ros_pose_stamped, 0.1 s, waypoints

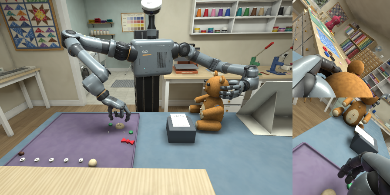R 417 -283 63, 0 0 -100, 30 95 0, 62, tips 17 7 124, 27 86 125, 6 86 125, -13 41 66. L 502 228 215, -38 -92 -1, -92 38 2, 96, tips 16 20 119, 28 -93 126, 6 -98 126, -17 -92 122. Base. Camera 1067 -293 469, -88 21 -42, 24 97 -2
right_pose: {position: {x: 0.4174, y: -0.2831, z: 0.0633}, orientation: {x: 0.154, y: 0.988, z: 0.000, w: 0.002}}
right_gripper: {position: 0.0622}
right_thumb: {thumb_x: 0.0169, thumb_y: 0.0073, thumb_z: 0.1237}
right_index: {index_x: 0.0271, index_y: 0.0862, index_z: 0.1247}
right_middle: {middle_x: 0.0056, middle_y: 0.0858, middle_z: 0.1246}
right_ring: {ring_x: -0.0131, ring_y: 0.0406, ring_z: 0.0664}
left_pose: {position: {x: 0.5023, y: 0.2283, z: 0.2152}, orientation: {x: 0.402, y: -0.588, z: 0.385, w: 0.587}}
left_gripper: {position: 0.0960}
left_thumb: {thumb_x: 0.0161, thumb_y: 0.0196, thumb_z: 0.1192}
left_index: {index_x: 0.0278, index_y: -0.0933, index_z: 0.1257}
left_middle: {middle_x: 0.0056, middle_y: -0.0984, middle_z: 0.1262}
left_ring: {ring_x: -0.0166, ring_y: -0.0921, ring_z: 0.1217}
base: {forward: 0.0000, left: 0.0000, turn_left: 0.000}

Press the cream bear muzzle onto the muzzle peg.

right_pose: {position: {x: 0.4188, y: -0.2807, z: 0.0302}, orientation: {x: 0.157, y: 0.988, z: 0.000, w: 0.002}}
right_gripper: {position: 0.0628}
right_thumb: {thumb_x: 0.0161, thumb_y: 0.0073, thumb_z: 0.1237}
right_index: {index_x: 0.0272, index_y: 0.0863, index_z: 0.1247}
right_middle: {middle_x: 0.0056, middle_y: 0.0856, middle_z: 0.1246}
right_ring: {ring_x: -0.0132, ring_y: 0.0406, ring_z: 0.0665}
left_pose: {position: {x: 0.5019, y: 0.2274, z: 0.2150}, orientation: {x: 0.400, y: -0.589, z: 0.384, w: 0.588}}
left_gripper: {position: 0.0838}
left_thumb: {thumb_x: 0.0173, thumb_y: -0.0156, thumb_z: 0.1263}
left_index: {index_x: 0.0269, index_y: -0.0636, index_z: 0.1245}
left_middle: {middle_x: 0.0046, middle_y: -0.0834, middle_z: 0.1261}
left_ring: {ring_x: -0.0197, ring_y: -0.0875, ring_z: 0.1216}
base: {forward: 0.0000, left: -0.0001, turn_left: 0.000}
